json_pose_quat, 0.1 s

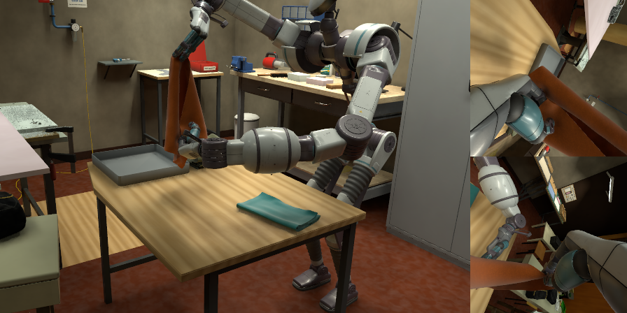R 816 4 1224, 58 -21 -79, 33 94 0, 0, tips 18 52 153, 31 61 155, 5 64 156. L 800 38 979, -43 -79 44, -25 58 78, 7, tips 23 -50 148, 30 -73 151, 6 -80 152. Base. Camera 1519 1389 1372, -53 -79 -31, -83 55 3
{"right": {"position": [0.816, 0.004, 1.224], "rotation": [0.321, 0.157, 0.932, -0.057], "gripper": 0.000, "thumb": [0.018, 0.052, 0.153], "index": [0.031, 0.061, 0.155], "middle": [0.005, 0.064, 0.156]}, "left": {"position": [0.800, 0.038, 0.979], "rotation": [0.850, 0.460, -0.257, 0.008], "gripper": 0.007, "thumb": [0.023, -0.050, 0.148], "index": [0.030, -0.073, 0.151], "middle": [0.006, -0.080, 0.152]}, "base": [0.000, 0.000, 0.000]}

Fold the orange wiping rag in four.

{"right": {"position": [0.816, 0.005, 1.225], "rotation": [0.322, 0.156, 0.932, -0.057], "thumb": [0.025, 0.083, 0.139], "index": [0.028, 0.040, 0.145], "middle": [0.007, 0.051, 0.149]}, "left": {"position": [0.802, 0.038, 0.977], "gripper": 0.000, "thumb": [0.025, -0.063, 0.143], "index": [0.029, -0.065, 0.149], "middle": [0.006, -0.073, 0.151]}}
